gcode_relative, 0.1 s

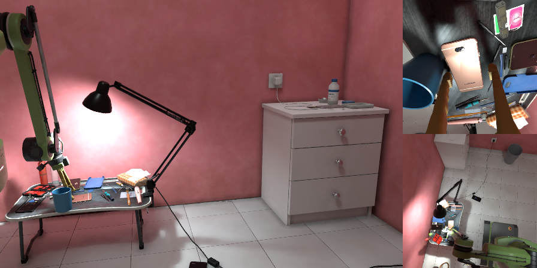R 147 727 275, 26 4 -96, -14 99 0, 86. Camera 491 -724 859, 18 96 -23, 98 -18 -2

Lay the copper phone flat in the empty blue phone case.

G91 G1 X0.5 Y-2.4 Z-2.0 A0.1 B-0.2 C0.1 S86.0
